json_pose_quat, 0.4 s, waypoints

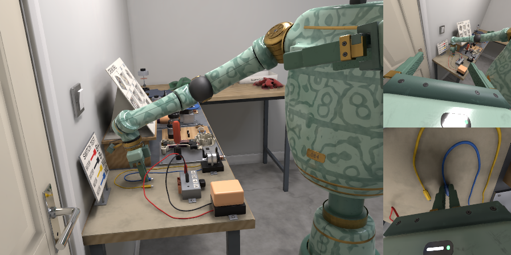R 469 -455 14, -19 9 -98, -41 -91 0, 10. L 444 245 473, 21 -95 -22, -97 -18 -13, 110. Base. Camera 801 548 533, -44 -84 -31, -88 48 -5
{"right": {"position": [0.469, -0.455, 0.014], "rotation": [0.024, -0.972, 0.211, 0.103], "gripper": 0.010}, "left": {"position": [0.444, 0.245, 0.473], "rotation": [0.357, 0.574, -0.530, 0.513], "gripper": 0.110}, "base": [0.000, 0.000, 0.000]}

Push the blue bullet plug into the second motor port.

{"right": {"position": [0.469, -0.455, 0.020], "rotation": [0.020, -0.973, 0.212, 0.086], "gripper": 0.001}, "left": {"rotation": [0.356, 0.573, -0.530, 0.513]}}
